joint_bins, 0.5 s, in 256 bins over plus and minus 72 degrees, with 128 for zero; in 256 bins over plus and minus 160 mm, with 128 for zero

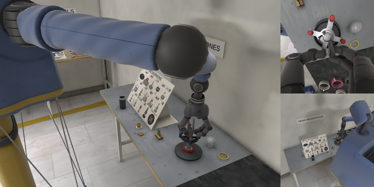R joints 89 71 -111 106 -69 -6 155, 619 -542 144, -1 1 -100, 86 -50 -1, 8, tips 0 -13 154, 15 17 160, -15 16 160. Torso joints 872. Base. Camera -54 -1106 797, 49 74 -45, 82 -56 -3

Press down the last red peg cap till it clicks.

129 128 129 127 126 129 127 36 128 124 131 128 128 128 128 128 128 128 128 128 128
